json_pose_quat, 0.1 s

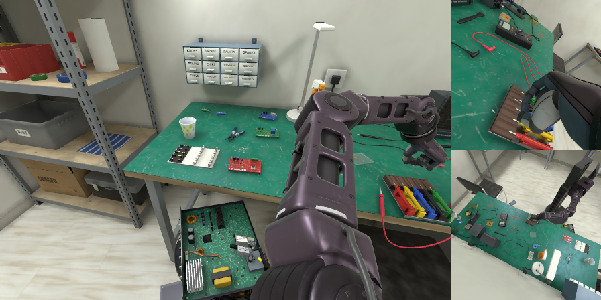R -85 -727 84, 7 -12 -99, -96 -29 -3, 0, tips 15 34 90, 17 43 91, 5 38 54, -8 35 48, -18 35 44. Base. Head -54 36. Camera 80 -59 450, 49 -66 -57, -81 -59 -1
{"arm": {"position": [-0.085, -0.727, 0.084], "rotation": [0.028, 0.799, -0.597, 0.065], "gripper": 0.000, "thumb": [0.015, 0.034, 0.090], "index": [0.017, 0.043, 0.091], "middle": [0.005, 0.038, 0.054], "ring": [-0.008, 0.035, 0.048], "little": [-0.018, 0.035, 0.044]}, "base": [0.000, 0.000, 0.000], "head": [-0.937, 0.624]}

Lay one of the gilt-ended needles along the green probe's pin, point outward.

{"arm": {"position": [-0.125, -0.742, 0.053], "rotation": [0.029, 0.795, -0.603, 0.069], "thumb": [0.015, 0.037, 0.088], "index": [0.017, 0.041, 0.090], "middle": [0.006, 0.037, 0.054], "little": [-0.017, 0.034, 0.044]}}
